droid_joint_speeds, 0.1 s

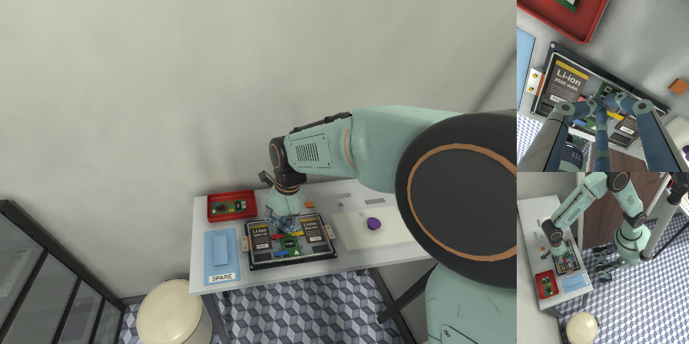R joints -22 21 97 -5 51 101, 453 180 839, 0 0 -100, 23 -97 0, 7, tips 0 -8 145, 13 5 146, -13 5 146. Torso joints 134. Base. Camera 69 217 1390, 73 6 -68, 8 -100 0

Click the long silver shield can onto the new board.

[0.19, 0.07, 0.01, 0.46, -0.10, -0.47, 1.00, 0.000, 0.000, 0.000, 0.000, 0.000, 0.000, 0.000, 0.000, 0.000, 0.000, 0.000, 0.000, 0.00]
